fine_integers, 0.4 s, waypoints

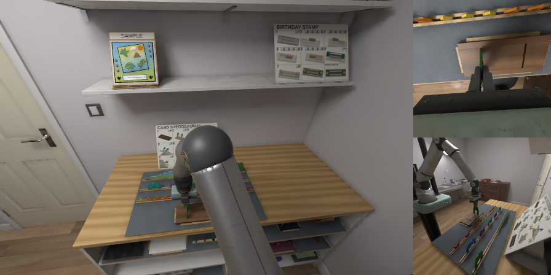R 490 180 915, 0 0 -100, -1 -100 0, 3. Base. Camera 21 139 1603, 83 -10 -55, -12 -99 0
49030,18023,91543,31393,-93,36,350,0,0,0

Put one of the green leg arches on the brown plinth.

49032,18016,90687,31385,-95,41,12,7,10,0
